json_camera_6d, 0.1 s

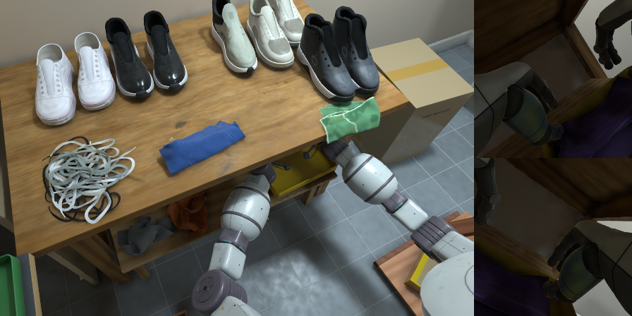R 239 -147 1385, -28 -2 96, -33 -94 -12, 30, tips 21 33 153, 30 84 154, 6 84 154. L 76 -86 1338, -10 -7 99, 11 99 8, 30, tips 21 -33 153, 30 -83 154, 6 -84 154. Base. Camera 1495, 1 -56 -83
{"right": {"position": [0.239, -0.147, 1.385], "rotation": [-0.902, 0.348, -0.256, -0.329, -0.937, -0.116], "gripper": 0.030, "thumb": [0.021, 0.033, 0.153], "index": [0.030, 0.084, 0.154], "middle": [0.006, 0.084, 0.154]}, "left": {"position": [0.076, -0.086, 1.338], "rotation": [0.989, -0.113, 0.093, 0.106, 0.991, 0.077], "gripper": 0.030, "thumb": [0.021, -0.033, 0.153], "index": [0.030, -0.083, 0.154], "middle": [0.006, -0.084, 0.154]}, "base": [0.000, 0.000, 0.000]}

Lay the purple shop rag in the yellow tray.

{"right": {"position": [0.246, -0.136, 1.370], "rotation": [-0.902, 0.351, -0.252, -0.326, -0.936, -0.135], "gripper": 0.030, "thumb": [0.022, 0.033, 0.153], "index": [0.030, 0.084, 0.154], "middle": [0.006, 0.084, 0.154]}, "left": {"position": [0.085, -0.073, 1.324], "rotation": [0.989, -0.112, 0.094, 0.103, 0.990, 0.096], "gripper": 0.030, "thumb": [0.021, -0.033, 0.153], "index": [0.030, -0.083, 0.154], "middle": [0.006, -0.084, 0.154]}, "base": [0.000, 0.000, 0.000]}
